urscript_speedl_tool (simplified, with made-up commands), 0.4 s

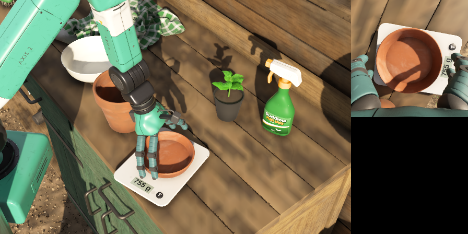R -42 922 792, 30 95 -13, -41 0 -91, 126, tips 19 -91 136, 18 90 136, -18 91 136, -18 -91 136. Camera 971, -1 71 71, 100 2 0

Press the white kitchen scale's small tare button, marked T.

speedl(in_tool([0.043, 0.060, -0.071, -0.02, 0.01, 0.49]), a=5)
rq_move(0)
set_thumb([0.000, 0.000, 0.000])
set_index([0.000, 0.000, 0.000])
set_middle([0.000, 0.000, 0.000])
set_ring([0.000, 0.000, 0.000])
